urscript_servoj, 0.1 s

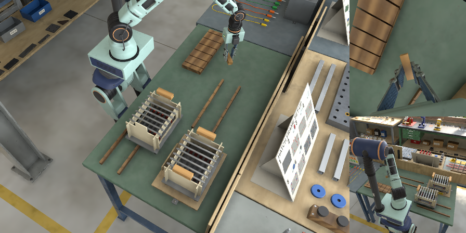R joints -41 45 -3 89 3 46 85, 463 348 91, 0 0 -100, 75 67 0, 23. Torso joints 404. Base. Camera 797 -844 1231, -28 50 -82, 87 49 0
servoj([-0.7200, 0.7872, -0.0596, 1.5492, 0.0550, 0.8057, 1.4818])
rq_move(213)
set_torso([0.404])
set_base([0.000, 0.000, 0.0000])

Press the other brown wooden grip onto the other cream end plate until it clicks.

servoj([-0.6849, 0.6642, -0.0573, 1.6208, 0.0442, 0.8653, 1.4179])
rq_move(253)
